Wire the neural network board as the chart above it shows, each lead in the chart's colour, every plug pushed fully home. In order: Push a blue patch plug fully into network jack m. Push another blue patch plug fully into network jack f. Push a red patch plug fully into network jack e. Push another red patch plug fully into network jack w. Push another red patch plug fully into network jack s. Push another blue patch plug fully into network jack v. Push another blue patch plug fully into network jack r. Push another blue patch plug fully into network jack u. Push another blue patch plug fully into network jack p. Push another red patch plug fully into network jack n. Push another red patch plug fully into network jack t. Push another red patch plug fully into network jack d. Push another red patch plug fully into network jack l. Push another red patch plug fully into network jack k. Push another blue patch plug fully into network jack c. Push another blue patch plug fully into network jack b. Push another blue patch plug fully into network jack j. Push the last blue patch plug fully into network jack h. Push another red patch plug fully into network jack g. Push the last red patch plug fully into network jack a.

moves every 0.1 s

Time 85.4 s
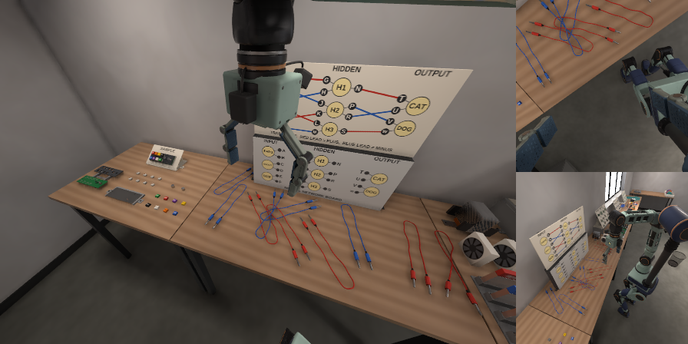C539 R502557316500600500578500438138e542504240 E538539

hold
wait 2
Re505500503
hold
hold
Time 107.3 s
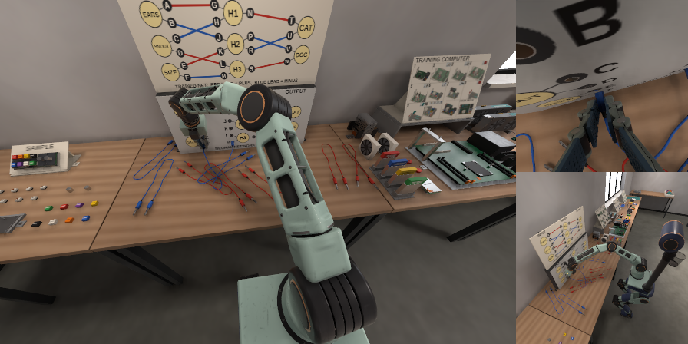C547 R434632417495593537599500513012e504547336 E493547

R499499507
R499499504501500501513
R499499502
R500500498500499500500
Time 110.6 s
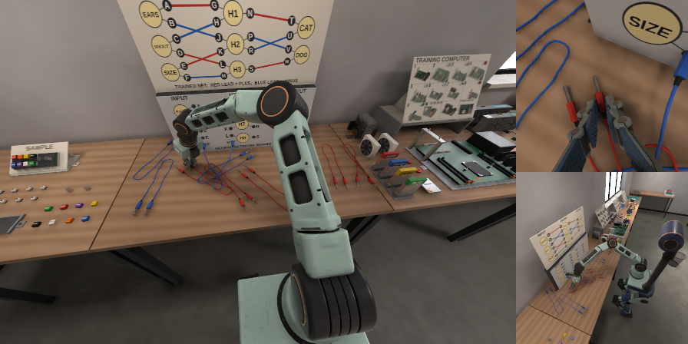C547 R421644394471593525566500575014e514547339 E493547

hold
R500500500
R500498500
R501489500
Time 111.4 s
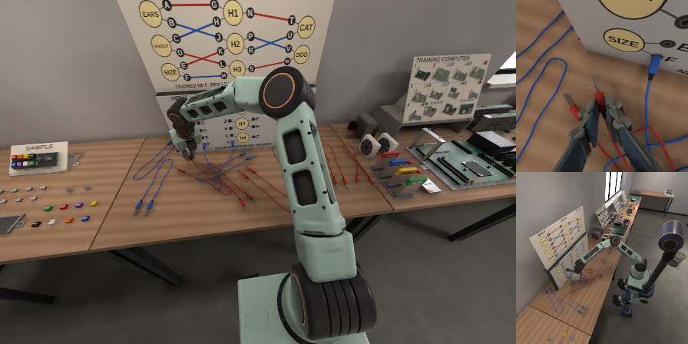C547 R424630395475591532580500560013e515537332 E493547

R530471497504536501500e493463466
R528482506504531501500
R520494518503523500500
R509503522501513500500
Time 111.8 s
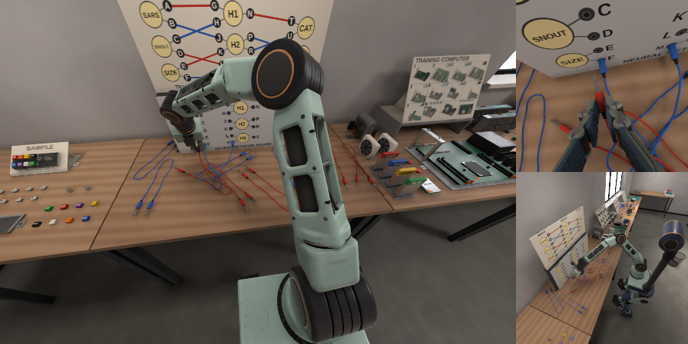C547 R435622397489589545597500522013e511527323 E493547

R501505518
R499503510
hold
hold
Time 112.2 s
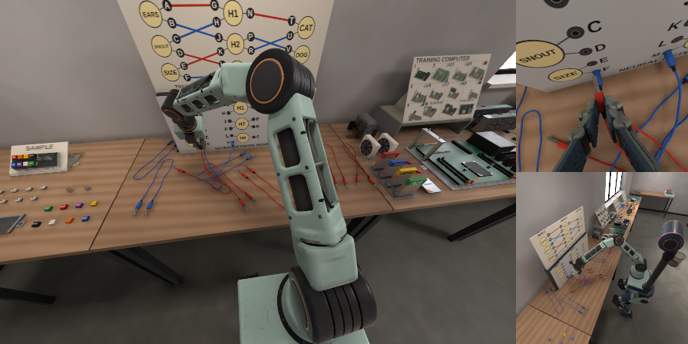C547 R436623403493589546599500515013e510530325 E493547

R500500500
R500500502
R499500507499502500500
R498500512498504500500
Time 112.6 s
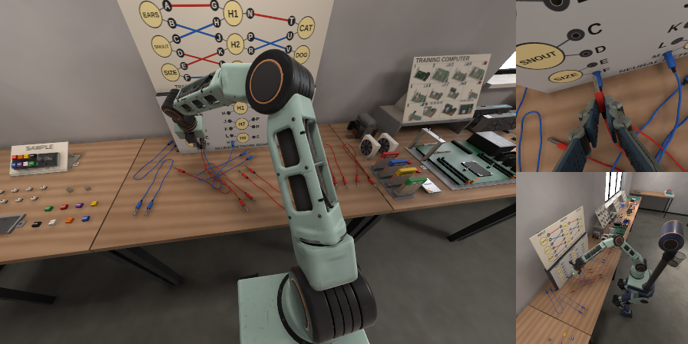C547 R436623404493589546599500514013e509531326 E493547

R498500512
R499500510
R498500509
R498500510
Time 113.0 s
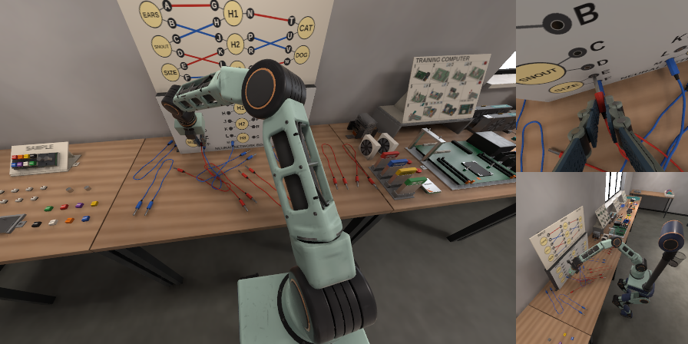C547 R435623409495589545599500511013e507535328 E493547

R498500510501500500500
R498500510502500500500
R498499512
R498499514502500501500
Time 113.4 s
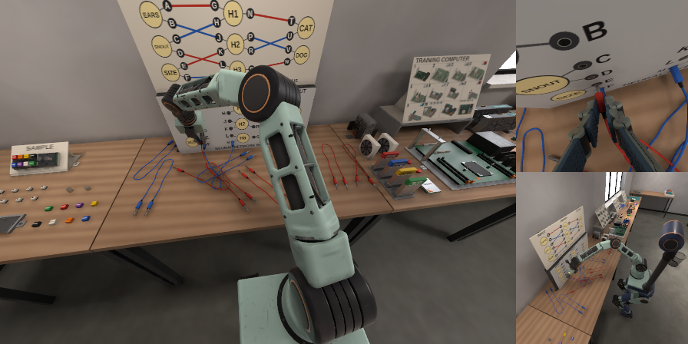C547 R434623413495589545599500511012e505537330 E493547

R498499514
R498499517
R498499518503500501500
R498499514
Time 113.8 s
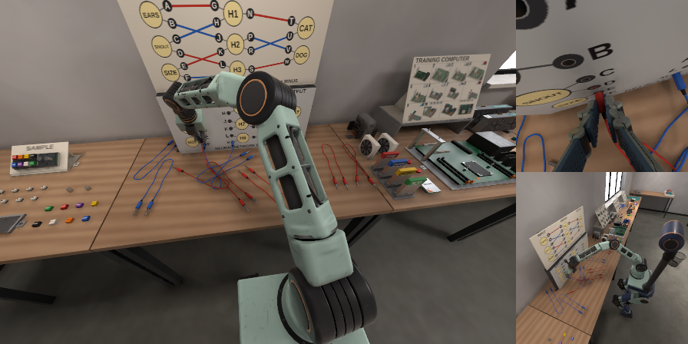C547 R434623416495589545599499511012e504540332 E493547

R499499507502500501500
R499499503501500501513
R500499502
R500500498500500500500
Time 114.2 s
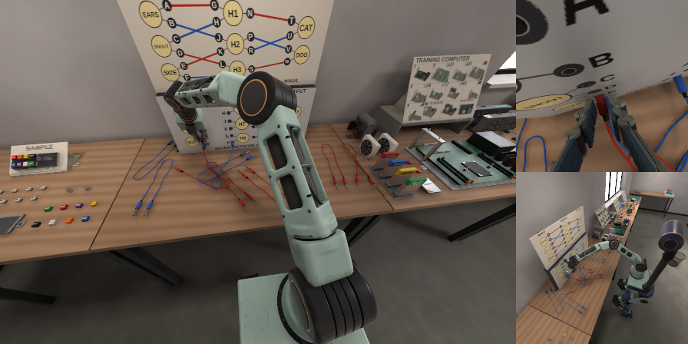C547 R434623417495589545599500511026e505540331 E493547

hold
hold
hold
R501491491e506494497
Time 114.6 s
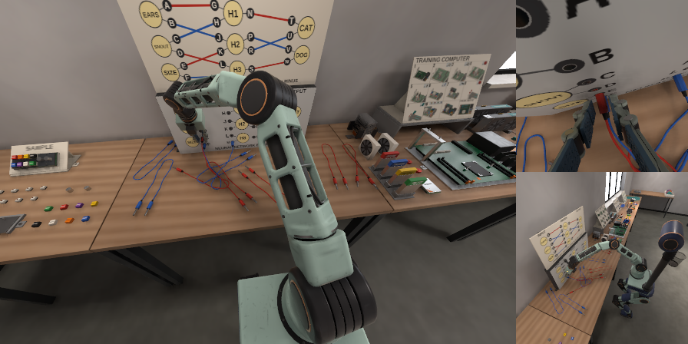C547 R434623416495589545599500511026e505540331 E493547

R503483481
R506483468500498500500
R510489459499495500500
R526495460499487500500
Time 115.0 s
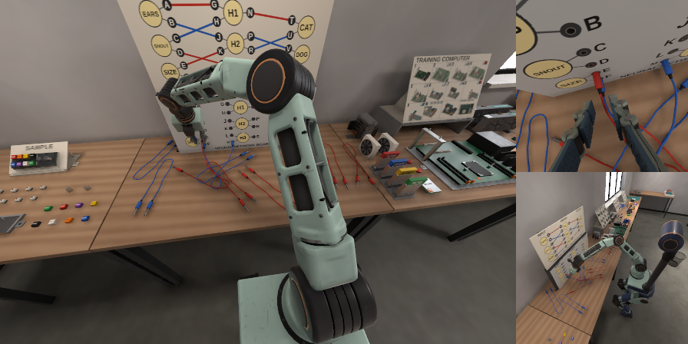C547 R437616403493589545599500515026e511528324 E493547

R542499469499478499500
R551502477499472499500
R550503484498469500500e554484481
R551504489498468499500e556495488
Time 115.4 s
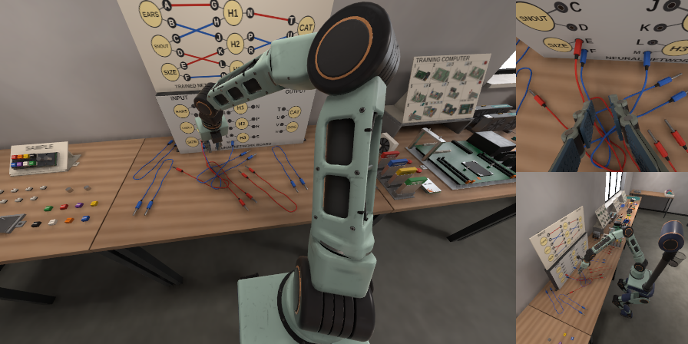C547 R457617392477589538585500552026e534517313 E493547

R551503491498468499500
R553503492498468500500
R557502493499466500500
R558501493499465500500
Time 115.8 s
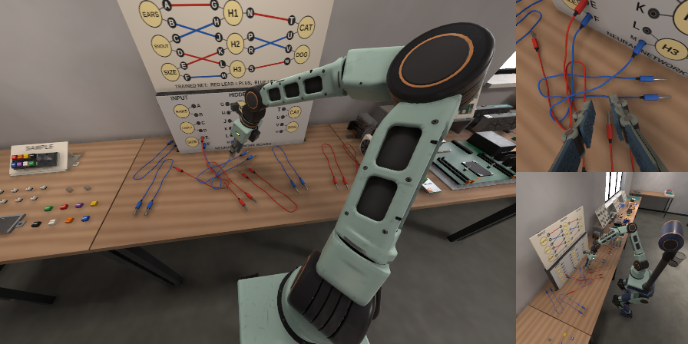C547 R480618387463590522550500586026e563524313 E493547

R558502494499464499500
R560503494500463499500e551547505
R561503494500464500500e541545505
R561504495499464500500e529539505
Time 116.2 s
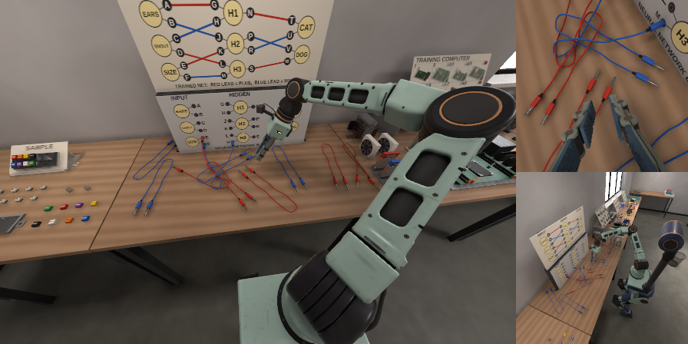C547 R506619384458591500499499600026e586543313 E493547

R560504495500464499500e518532507
R560505495500464498500e511527508
R562505495500464498500e507523508
R562506495500464499500
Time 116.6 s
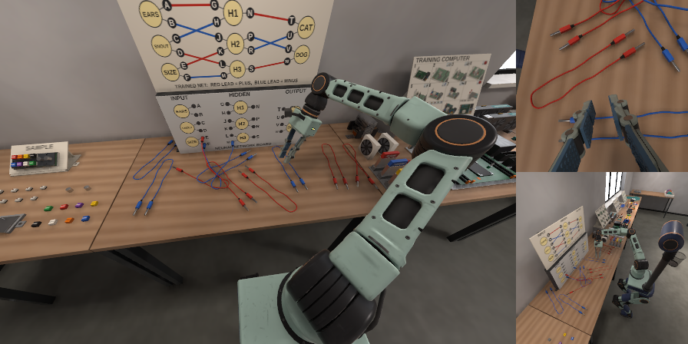C547 R532621382466592479447499585026e593555316 E493547

R560506495500464499500
R561508495501463498500
R559510495501464498500e495496503
R559510495501466499500e494490501
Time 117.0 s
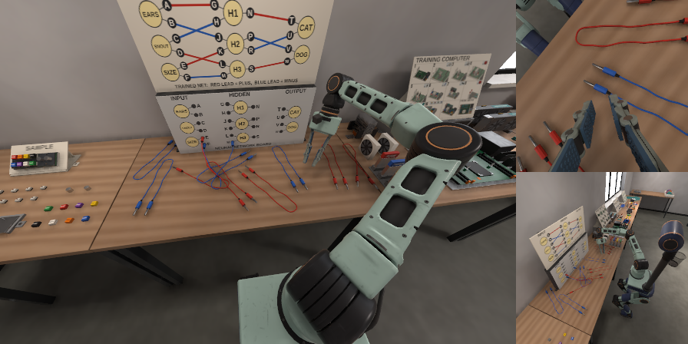C547 R558624379482592466411499546026e593558318 E493547

R558510495501468499500
R552513496501475499500
R543515496500484499500
R533517497500491499500
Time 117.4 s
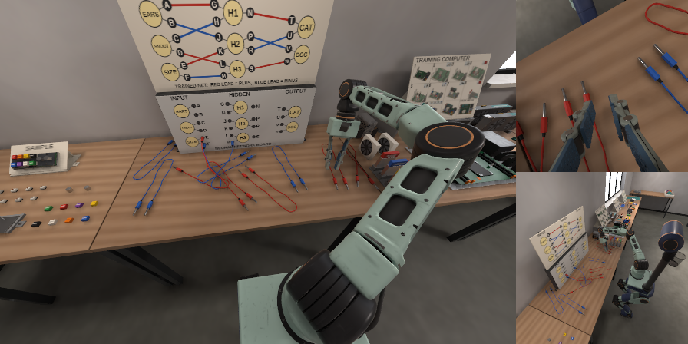C547 R579628378495592462401499512026e594559317 E493547

R522518499500496499500
R512514500
R504507500
hold
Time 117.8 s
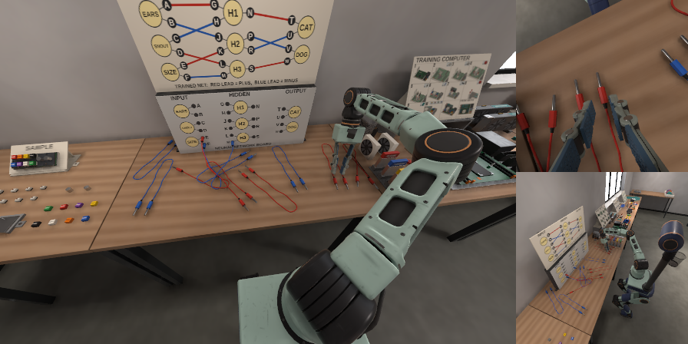C547 R587635377497592462400499506026e596561316 E493547

hold
hold
R499506496
R497512493
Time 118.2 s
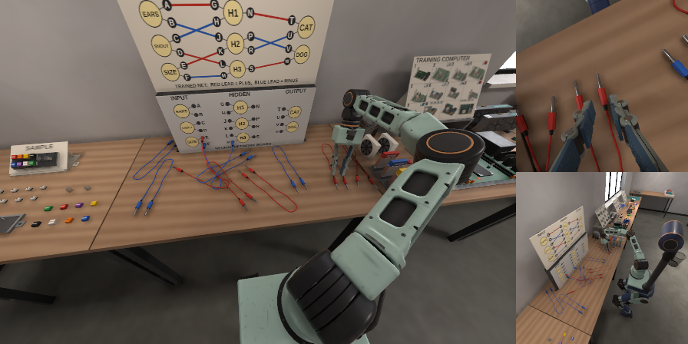C547 R587637376498592462400500506026e596561316 E493547

R498516494e507507495
R499516497e505509499
R499513499e503507499
R499509500500500500474
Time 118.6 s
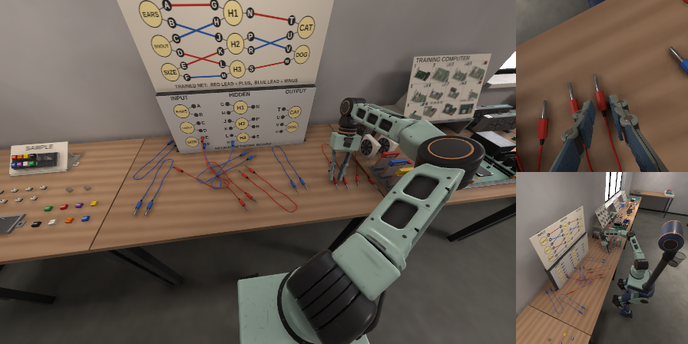C547 R586643374498592462400500506026e598565315 E493547

R500504500
hold
hold
hold
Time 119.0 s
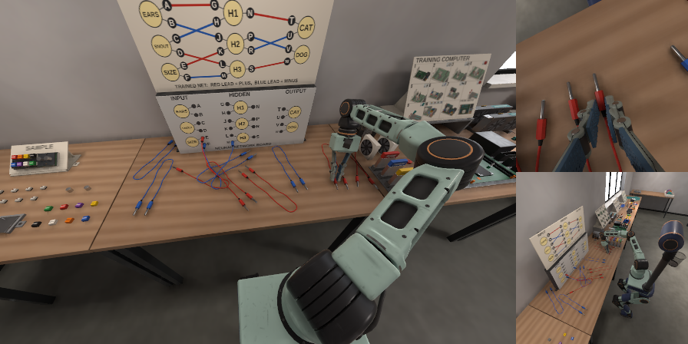C547 R586643374498592462400500506013e598565315 E493547

R500500500
R500498500
R499488501
R497476502500503500500
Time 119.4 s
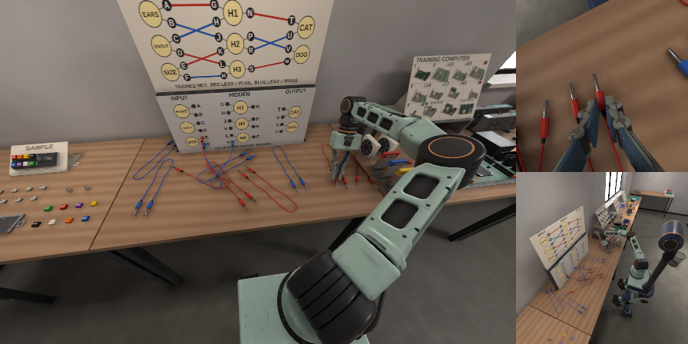C547 R586640375497592462400500507012e598564315 E493547

R492469505500514500500
R487466509500527500500
R483472513500535500500e497493499
R481479515500539500500
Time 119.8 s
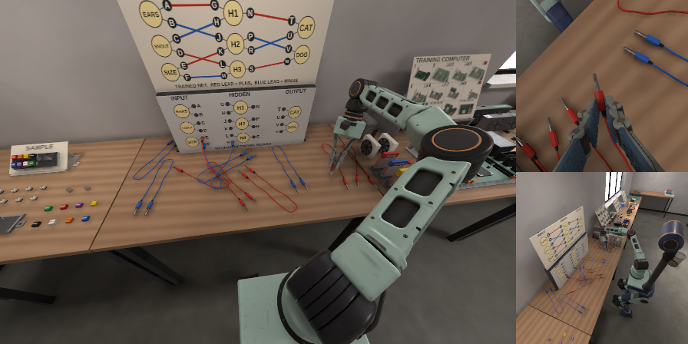C547 R579627379482593467412500548012e596559314 E493547

R478485515499541501500
R476488515499541501500
R475490516500541500500
R474492516500540500500e505487482
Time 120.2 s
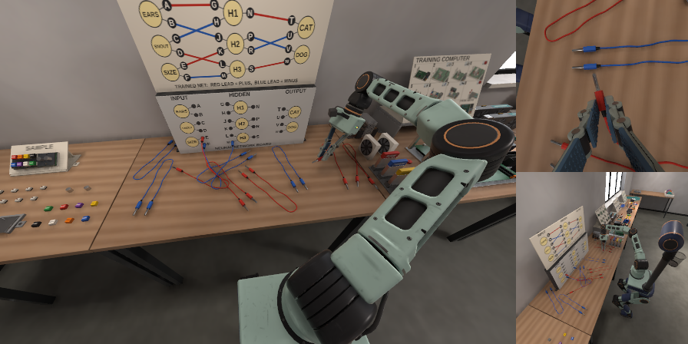C547 R569622386467593484458501591012e596553311 E493547

R474494516500540501500
R474496516500540501500
R473497516500542500500
R473497516501541500500
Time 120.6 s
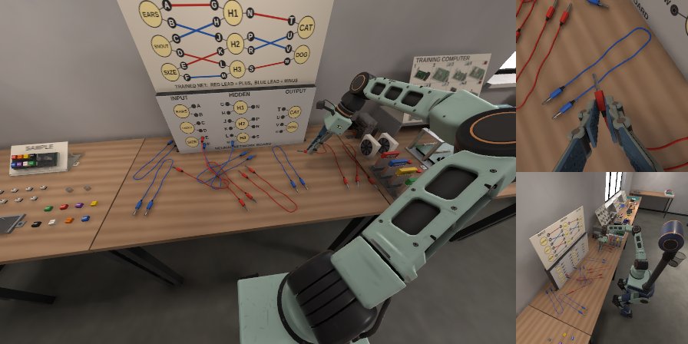C547 R557620394463593506519501598012e595544304 E493547

R474497516501540500500
R474498516500541500500e476467491
R475500516500540500500
R475500518500541500500
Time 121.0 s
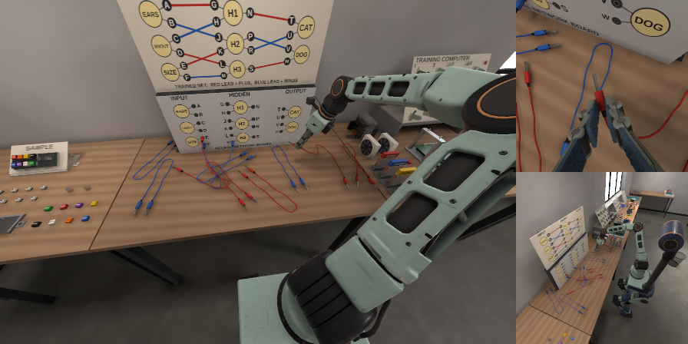C547 R547619400472593525567500574013e584530300 E493547

R476500519500541500500
R477501521500540499500
R479503524500532499500
R480505527500524500500
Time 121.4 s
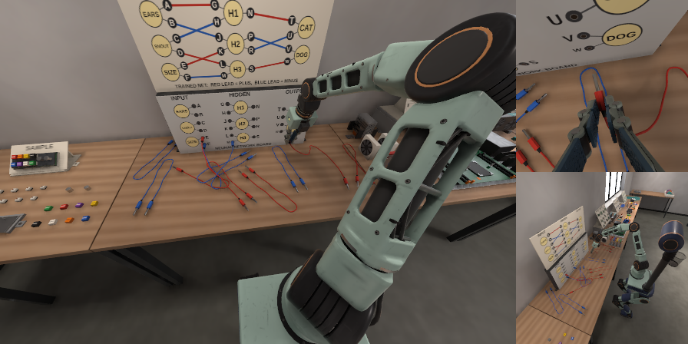C547 R536620411491593536598500522013e563519306 E493547

R486506525500513500500e482508523
R492506519e495510518
R497504511e499506510
R499501503501500500500e500501502
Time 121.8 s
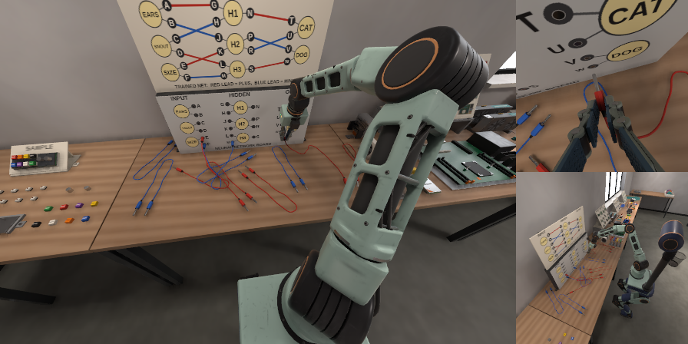C547 R532622418494593537599500515013e558523314 E493547

hold
hold
R500501503501501500500
R500502505501502500500
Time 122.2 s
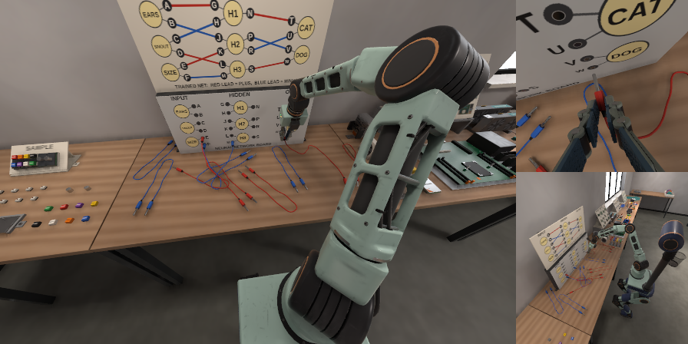C547 R532622418494592538599500514013e558523314 E493547

R500501506
R500500507500501500500
R499500509
R498500510
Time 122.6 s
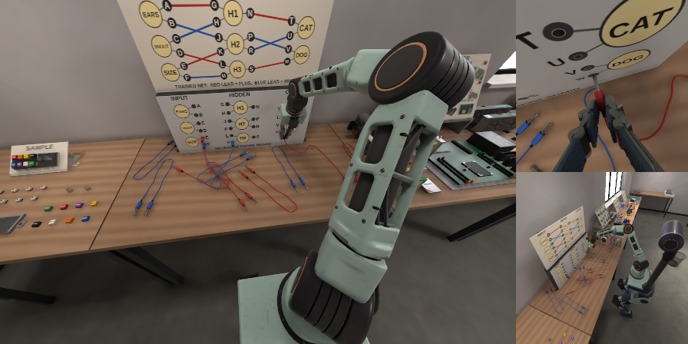C547 R532623422495592538599500513013e557524316 E493547

R498500511502500500500
R499500511
R499499512502500500500
R498499513502500500500
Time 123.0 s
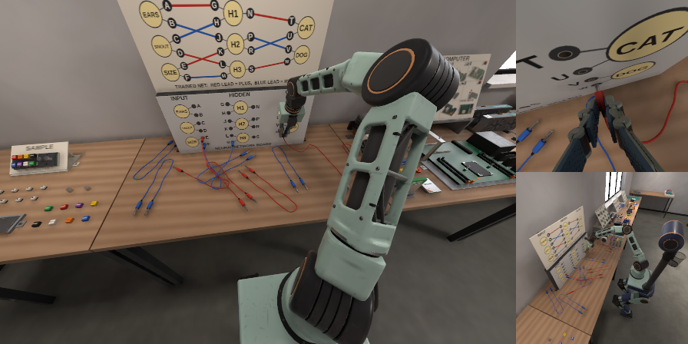C547 R531623426495592539599500513013e557527319 E493547

R498499513
R498499515
R499499514
R499499511
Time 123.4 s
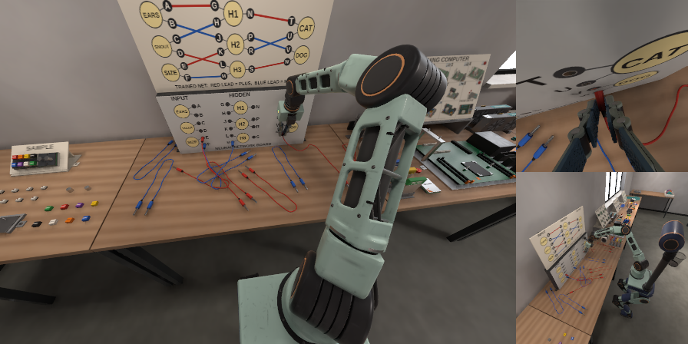C547 R531623429495592538599500513013e556529322 E493547

R499499507
R500499504501500500513
R500499502
R500501498
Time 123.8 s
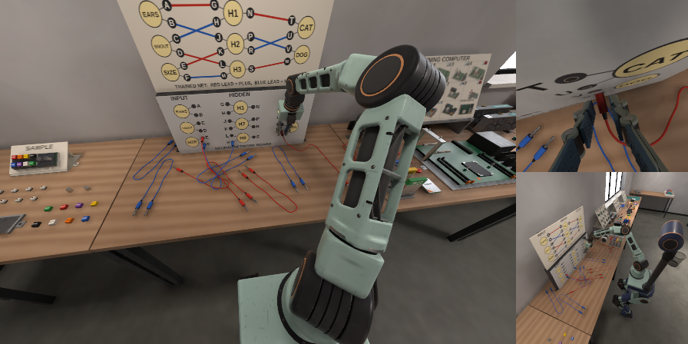C547 R531623429495592538599500513026e556529322 E493547

hold
hold
R500500499
hold
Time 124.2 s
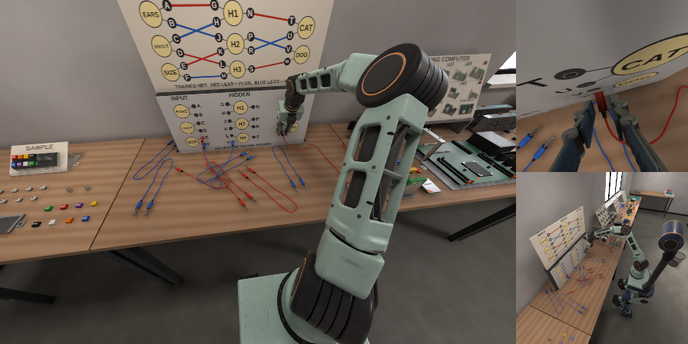C547 R531622429495592539599500513026e556528321 E493547

R500499498
R501492492
R503484483499501500500
R505483470499506500500
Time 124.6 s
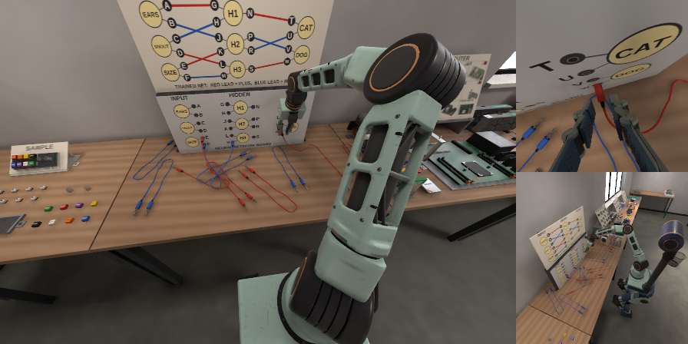C547 R532618423496592539599500511026e556525317 E493547

R507488460500514500500e491472465
R511494461500525500500e480474469
R516498469499534500500
R518499476498537500500
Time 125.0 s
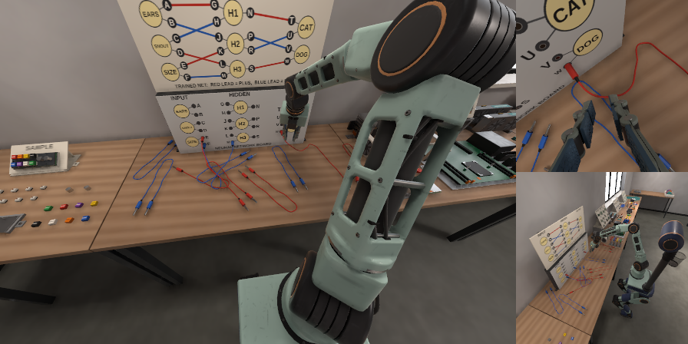C547 R538615408511592537596500471026e548513304 E493547

R522498478499538500500
R525498481499539500500
R525498483499539500500
R526498484499538500500
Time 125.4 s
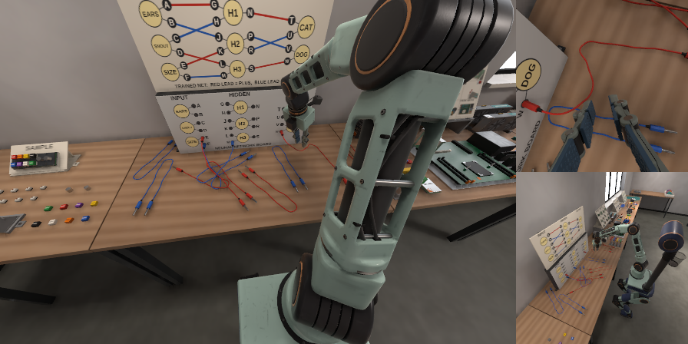C547 R549614399530592525563501422026e540511303 E493547

R527498484499539500500e498505511
R527498486499538500500e501507514
R527498486499538500500e501509515
R527498486499538500500e502510516
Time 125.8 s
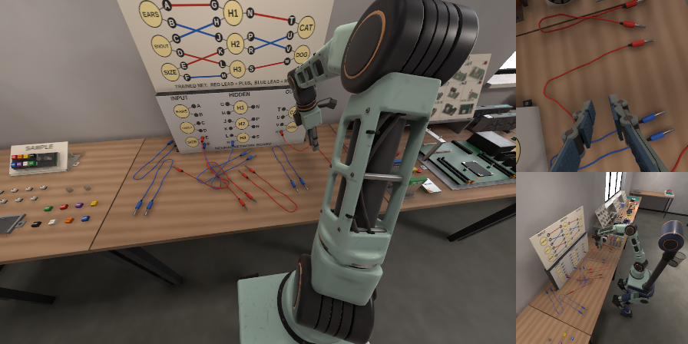C547 R561613393537593504509500400026e540514308 E493547

R527498487499538500540e504512517
R527498488499538500540e506513517
R526499488499538499540e509514517
R527499488500538499540
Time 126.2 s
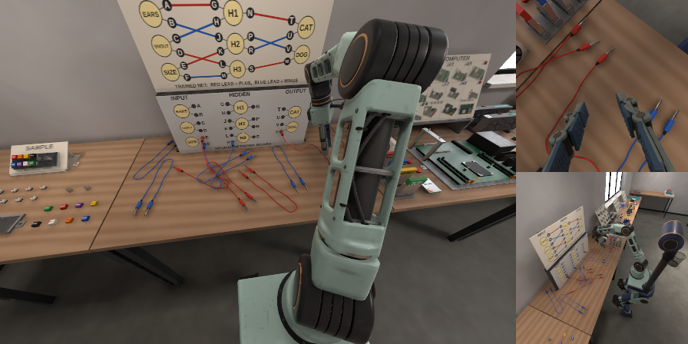C547 R573612387533592481452500412055e543520315 E493547

R527500488500537500540
R528500488500538500538
R528501488499538500500
R527503488499538500500
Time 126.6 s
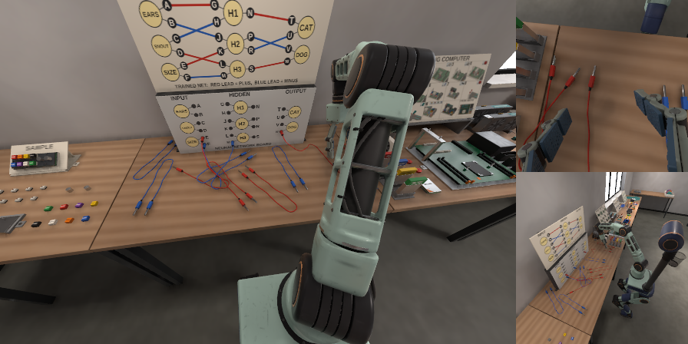C547 R585612382518592466411500454100e549526322 E493547

R527505488500537500500
R527509488500535500500
R526513489500530500500
R520517492500519500500e519511502
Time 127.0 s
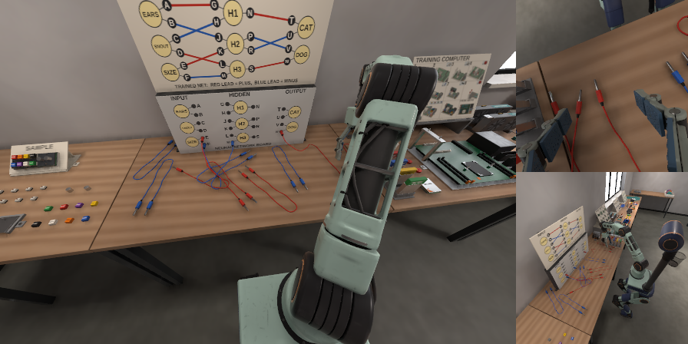C547 R595616377501592462400500498100e558533325 E493547

R511518495500508500500
R504512498
hold
hold
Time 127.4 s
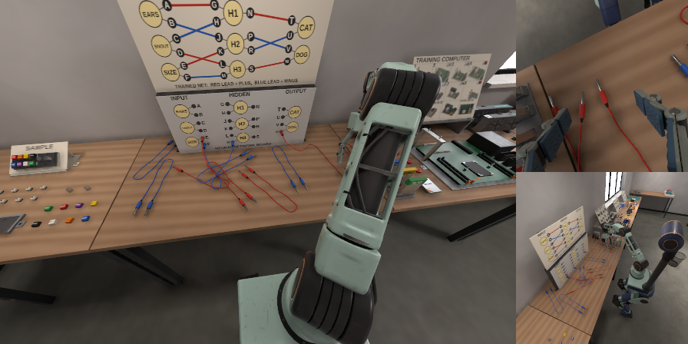C547 R598621376498592462400500505100e561535326 E493547

hold
R499508498500498500460
R498516495500497500460
R498521495500496500460
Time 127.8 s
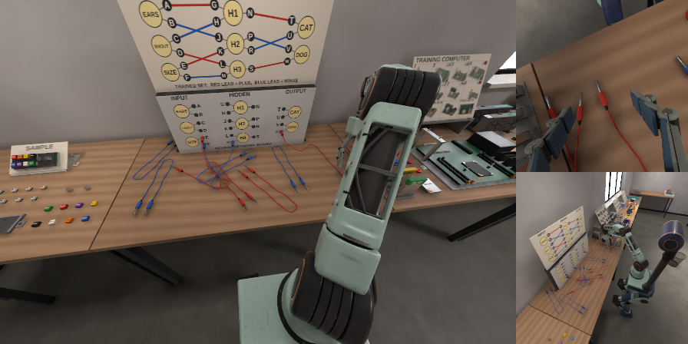C547 R597625374499592462400500503090e561535326 E493547

R499521496500495500460
R500522497500495500460
R500522498500495499462
R500522499500496500500
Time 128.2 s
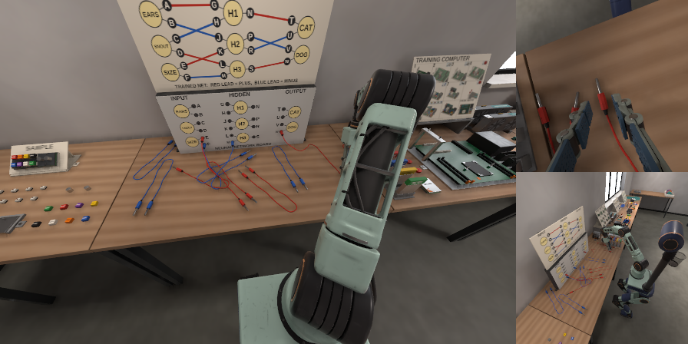C547 R597635373502592461400500495035e560536327 E493547

R499521500501497500500
R500518500
R500512500500499500474
R500506500500500500500
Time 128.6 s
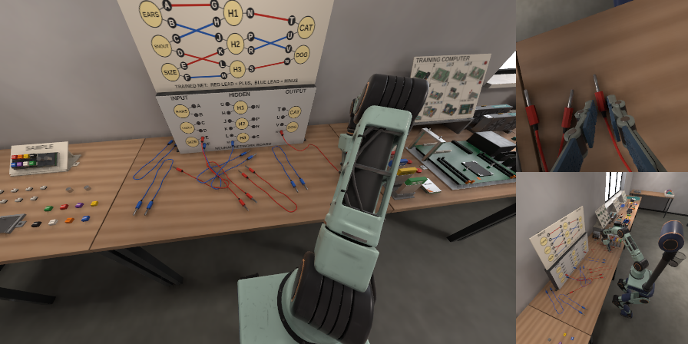C547 R597643373503592462400500492015e560539328 E493547

hold
hold
R500498500
R499489500e502496496
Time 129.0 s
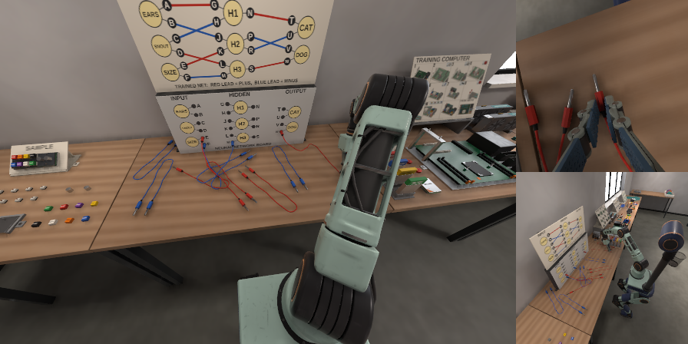C547 R597642373503592462400500492013e560538328 E493547

R496477501500498500500
R489467504500491500500
R479464508500482500500
R472470510500472500500
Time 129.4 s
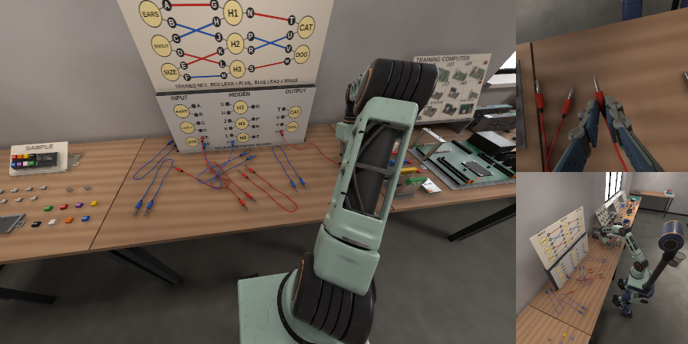C547 R590628376510593464404500472013e556532324 E493547

R468477512500464500500
R465485512500461499500
R463490512500461500500e480482486
R462494511500462500500e484484485
